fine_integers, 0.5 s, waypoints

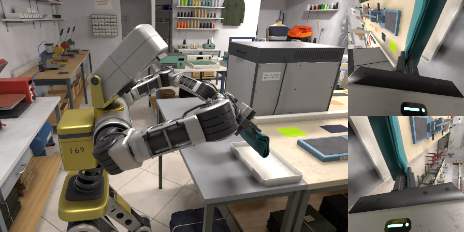R 582 -89 1060, 81 -2 -59, 59 -1 81, 8. L 586 55 1060, 81 -2 -59, -59 2 -81, 8. Base. Camera 67 -819 1457, 23 90 -38, 97 -24 2
58161,-8868,105999,16657,16419,8264,760,58563,5459,106010,-16403,16810,-8467,758,0,0,0

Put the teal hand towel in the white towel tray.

70541,-9850,99768,16403,16184,8561,423,70898,4499,99719,-16181,16549,-8799,412,-1,0,1
